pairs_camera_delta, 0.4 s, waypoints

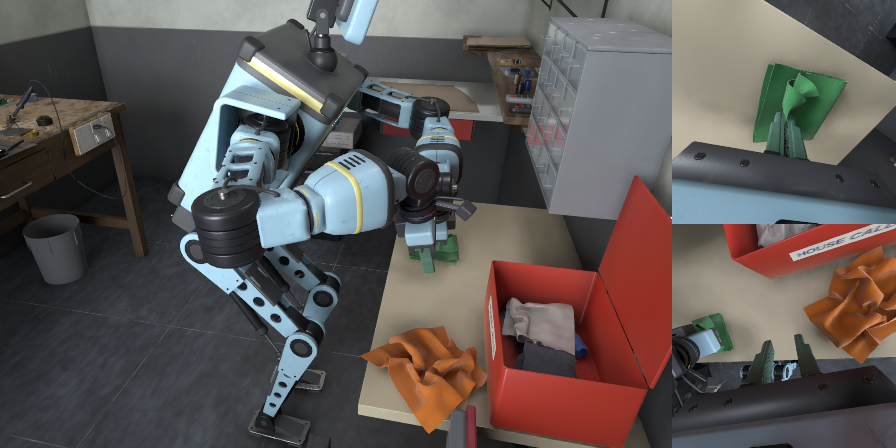R 179 68 946, 26 73 63, -16 68 -72, 30. L 248 51 1222, 16 62 77, 6 -78 62, 3. Base. Camera 672, 0 -87 -49

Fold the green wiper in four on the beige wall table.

R: position x=+0 y=+0 z=+0 | L: position x=+0 y=+1 z=-3 rotation rx=+0.0 ry=+0.1 rz=+0.0 grip=+23 | base forward=+0 left=+0 turn_left=+0.0
